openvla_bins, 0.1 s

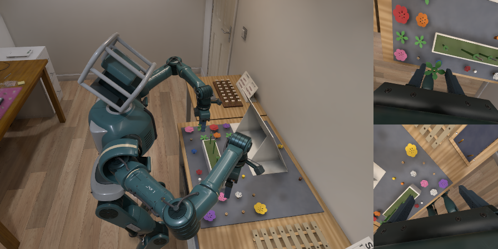R 168 219 916, -2 76 64, -37 59 -71, 110. L 81 8 1270, -2 76 64, 14 64 -76, 48. Base. Camera 1000, 2 -77 -64

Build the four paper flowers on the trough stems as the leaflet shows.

128 128 128 128 128 128 255 139 134 114 128 128 128 105 128 128 128
